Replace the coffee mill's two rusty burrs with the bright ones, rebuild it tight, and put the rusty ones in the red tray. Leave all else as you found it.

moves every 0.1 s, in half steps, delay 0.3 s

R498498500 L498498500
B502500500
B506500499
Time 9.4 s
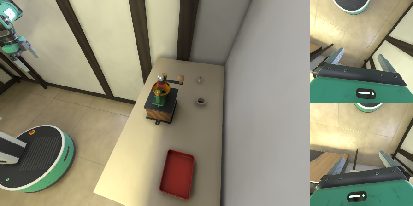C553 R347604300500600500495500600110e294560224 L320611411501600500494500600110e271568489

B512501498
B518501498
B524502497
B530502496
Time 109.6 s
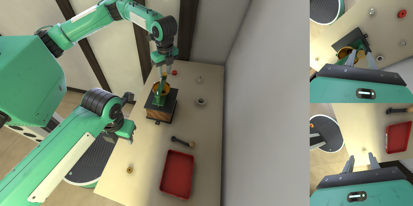C553 R463620299500600501595500470045e413565221 L503614380500600500591500541034e445563452

L498500502498622500500
L498498500500622498500e505512495
L498498500500620498500
L498498500498620500500e502512498
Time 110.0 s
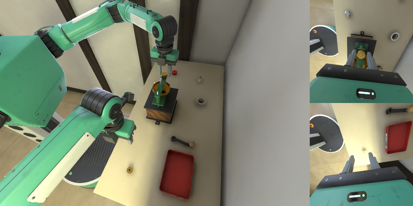C553 R463620299500600501595500470045e413565221 L503614379500600500589500455034e445566452

L498498502498622502500
L498498502500622500500e503510496
L498498502498620498500
L498498500498614500500e503508496
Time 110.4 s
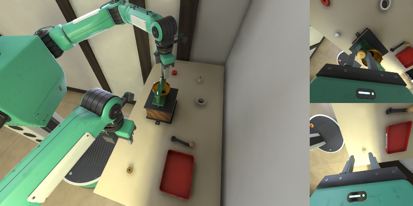C553 R463620299500600501595500470045e413565221 L503614379500600500520500402034e446569452

L498498502500572500500
L498498500500526500500
hold
hold
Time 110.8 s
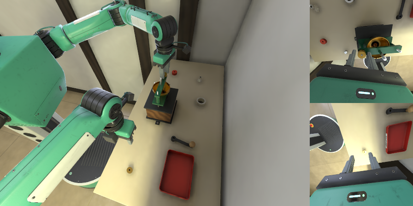C553 R463620299500600501595500470045e413565221 L503614379500600500439500421034e446571452

L498498502500450500466
L498498502500402500500e500498498
L498498502502382500500
L497498504502380500500e498490498
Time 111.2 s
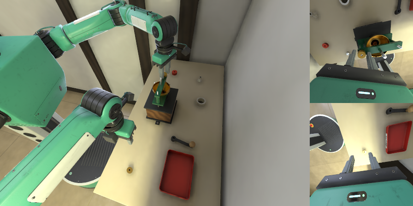C553 R463620299500600501595500470045e413565221 L503614379500600500440500420034e446571452

L498498502502380500500
L498498502502380500500e499488496
L498498502502380500500
L498498502502380500500e499486494
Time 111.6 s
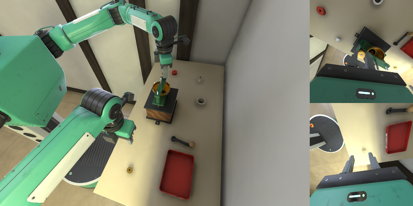C553 R463620299500600501595500470045e413565221 L503614379500600499522499403022e446569452

L498498502502380500500
L498498502502380500500
L498498502502380500500e502488490
L500498502502380502500
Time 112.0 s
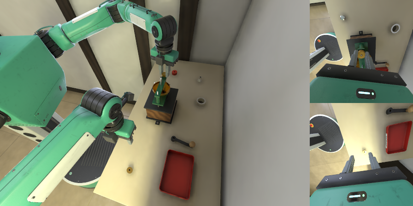C553 R463620299500600501595500470045e414565221 L503614379500600499590499456022e445567453

L500498502502380502500e500484490
L500498502502380500500
L500498502502378500500
L500498502502380500500e499488492
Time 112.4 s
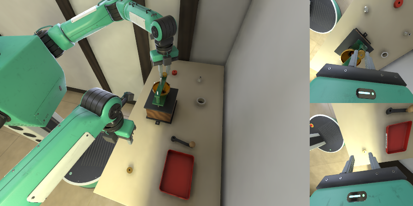C553 R463620299500600501595500470045e414565221 L503613379500600500586500551022e445563452

L500498502502380500500
L500498502502380500500e497482491
L502498502502380498500
L501498504502378498500e497482491
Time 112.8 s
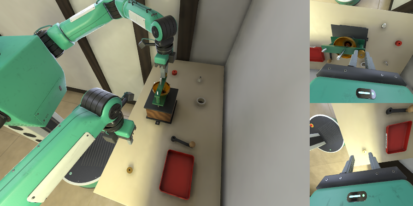C553 R463620299500600501595500470045e414565221 L503613379500600500515500599022e444560451

L501498504502380500500
L501498504502380500500e496478489
L501498504502380500500
L499498504502378500500
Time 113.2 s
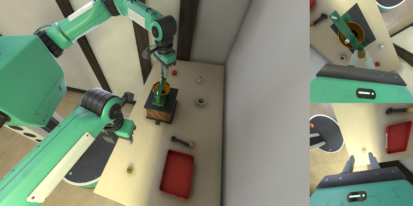C553 R463620299500600501595500470045e414565221 L503613379500600499441501581022e443557451

L499498504504378501500e496480485
L499498504504396501512
L499498504502478500500
L499498504500568500500e506514499
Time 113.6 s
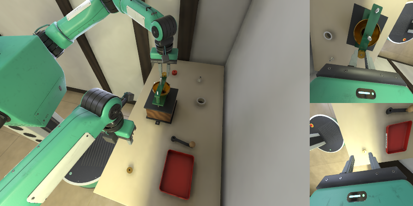C553 R463620299500600501595500470045e414565221 L503613379500600499400500505022e442553450

L499498504500610500500
L499498504500620500500e510522500
L498498502500620500500
L496498499498620500500e508522501
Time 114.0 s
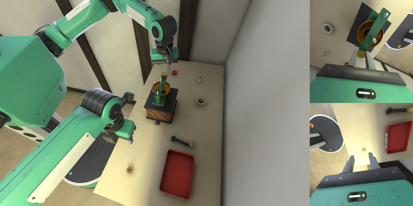C553 R463620299500600501595500470045e414565221 L503613379500600500400500508034e442552449

L496500501498620500500
L498498502500618500500e508522499
L498498502500620500500
L498498500500620500500e507518497
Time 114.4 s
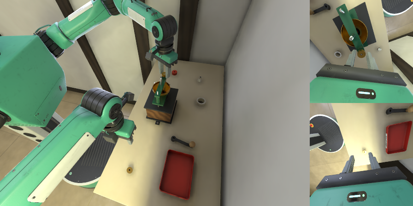C553 R463620299500600501595500470045e414565221 L503613379500600500444500583034e443556451

L498498502500620500500
L498498500498620500500e507518497
L498500502498620500500
L498498502500620500500e505514497
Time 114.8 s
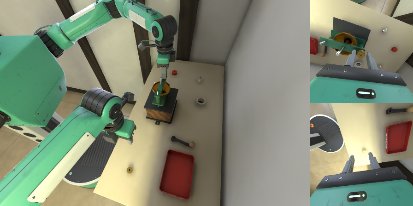C553 R463620299500600501595500470045e413565221 L503613379500600500528500596034e444560452

L498498500500620500500
L498498500500620500500e505512495
L498500502498620500500
L498498502498620500500e505512497
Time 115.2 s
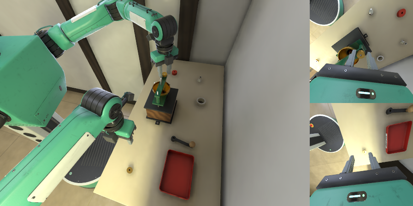C553 R463620299500600501595500470045e413565221 L503613379500600500592500539034e445564452

L498498502498620500500
L498498500500620500500
L498498500500620498500e505512495
L498498500498620500500
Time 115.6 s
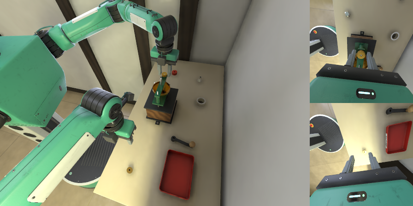C553 R463620299500600501595500470045e413565221 L503613379500600500588500453034e445566452

L496498501498618500500e502508498
L498500502498620500500
L498496502498620500500
L498498500500604500466e503512496
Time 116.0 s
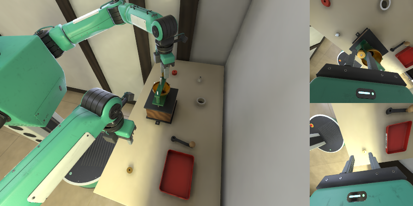C553 R463620299500600501595500470045e414565221 L503613379500600500520500402034e446569452

L498500500500520500500
L498498500500432500500e501492494
L497498504500388498500
L497498504502380498500
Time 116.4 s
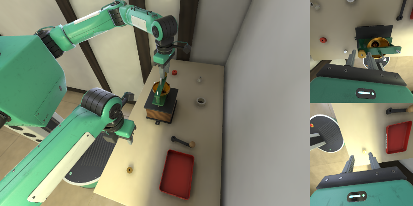C553 R463620299500600501595500470045e413565221 L503613379500600500452500412023e447571452

L498498502502382500500e501490492
L498498502502382500500
L498498502502380500500e499486494
L498498502502380500500
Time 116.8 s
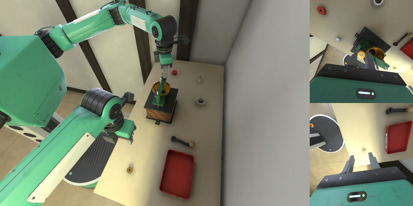C553 R463620299500600501595500470045e413565221 L503613379500600500534500406023e446569452

L498498502502380500500
L498498502502380502500e499488494
L498498502500380502500
L500498502500380500500
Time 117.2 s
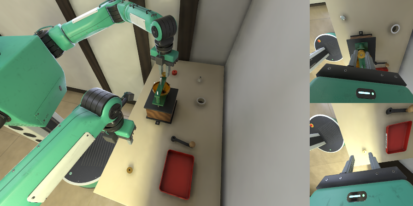C553 R463620299500600501595500470045e414565221 L503613379501600500590499456023e445567452

L500498502502380500500e499488492
L500498502502380500500
L500498502502380500500e497484493
L500498502500380500500
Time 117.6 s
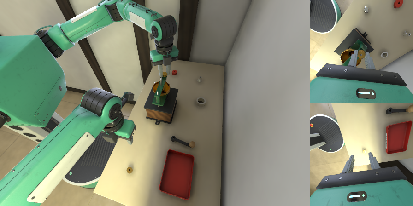C553 R463620299500600501595500470045e414565221 L503613379500600500591500542023e445565452

L500498502500380498500e497484495
L500498502502380500500
L500498502502380500500e497484491
L500498502500380500500
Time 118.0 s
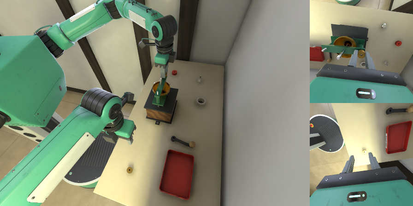C553 R463620299500600501595500470045e414565221 L503613379500600500525500597023e444561452

L499498504500380498500e497482493
L499498504502380498500
L499498504502380498500
L499498504502380500500e496480489
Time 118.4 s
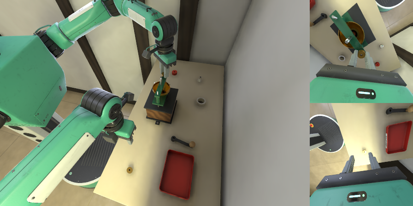C553 R463620299500600501595500470045e414565221 L503613379500600500432500574023e443556451

L499498504500380500500
L499496504502388498500
L499494504502430498500
L499490504500474500500
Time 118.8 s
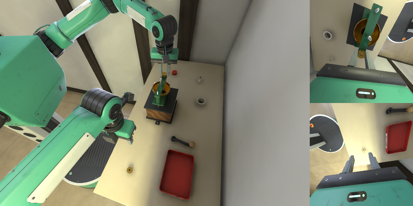C553 R463620299500600501595500470045e413565221 L503613379499600500400499505023e442553450

L499492504500496500500
hold
hold
R506492515 L497482504e497490493
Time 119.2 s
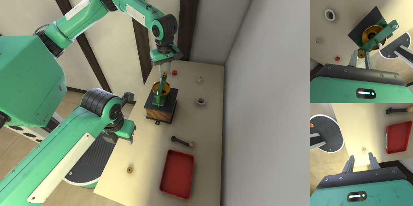C553 R463620299500600501595500470045e414565221 L503612379500600500407499464023e441551449

R515486531 L499466504
R527476557 L505454509500504498500
R539468580 L512458512500510500500
R549464596 L527484523500520500500
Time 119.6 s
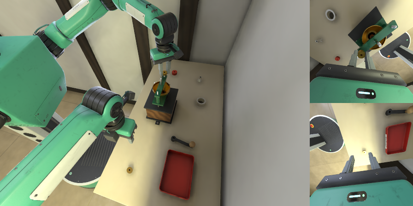C553 R465620301500600501595500470045e414565221 L503610379500600500407500463023e441549449

R551462602e560472600 L541518533500528500500
R553460603 L557548544500536500500
R553458603 L568564552498544500500
R551460602 L573574557498550498500e527558486
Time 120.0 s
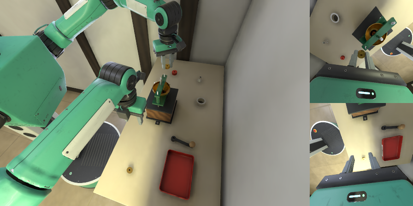C553 R474613318499600500595501470045e425561235 L507605383500600500404500473023e440548448

R551460602 L571576557500548498500
R550460598 L561578547500542498500
R549462594 L547582534500534498500
R541470582 L532582524500524498500
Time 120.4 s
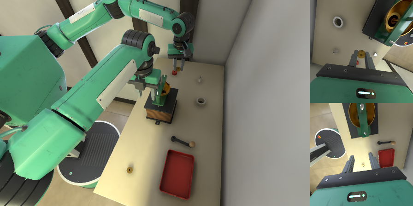C553 R486605340499600500595501470045e436556258 L523619394499600500400500506023e445558447

R533482567 L520582516500514498500
R523508543 L507582507500506498500e513548486
R512534522 L500582500e511544486
R505554507 L499582496500502500500e509546481
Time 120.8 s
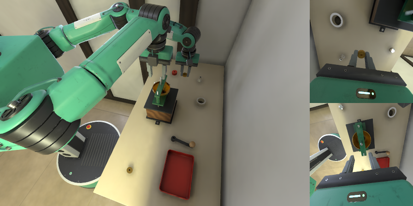C553 R496598360499600500595501470045e441554283 L533637401500600500404500528023e449571444

R500558500500500498500 L499576496
R498548500 L496560499
R498530500 L496542501
R496512497 L496528499
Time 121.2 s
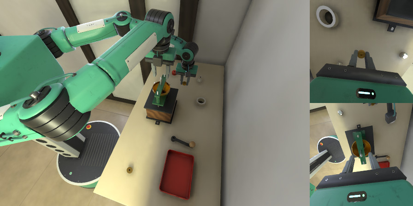C553 R499606364500600500595500470045e442558291 L534656402500600500405500530023e451580442

L496518497
L496508497
hold
hold
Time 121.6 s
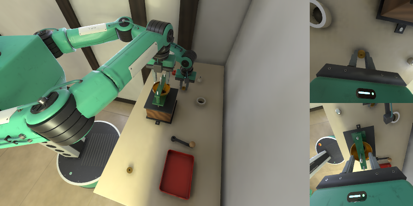C553 R499612365500600500595500470045e443561290 L533665402500600500405500530023e452586441

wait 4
R497498495
hold
hold
hold
R498506498 L498500498500500500519
